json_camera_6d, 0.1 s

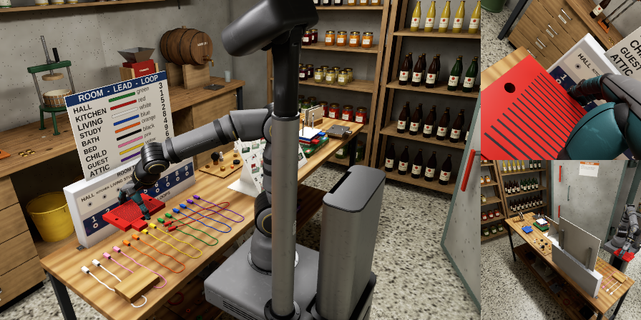R -299 144 1010, 1 91 42, -79 -25 55, 81, tips 13 -19 99, 18 92 102, 3 90 104. Base. Camera 823, -4 -90 -44
{"arm": {"position": [-0.299, 0.144, 1.010], "rotation": [-0.606, 0.343, -0.717, -0.795, -0.246, 0.555], "gripper": 0.081, "thumb": [0.013, -0.019, 0.099], "index": [0.018, 0.092, 0.102], "middle": [0.003, 0.090, 0.104]}, "base": [0.000, 0.000, 0.000]}

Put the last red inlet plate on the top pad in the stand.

{"arm": {"position": [-0.300, 0.144, 1.009], "rotation": [-0.606, 0.343, -0.717, -0.795, -0.245, 0.555], "gripper": 0.081, "thumb": [0.013, 0.001, 0.106], "index": [0.018, 0.081, 0.106], "middle": [0.003, 0.077, 0.106]}, "base": [0.000, -0.004, 0.000]}
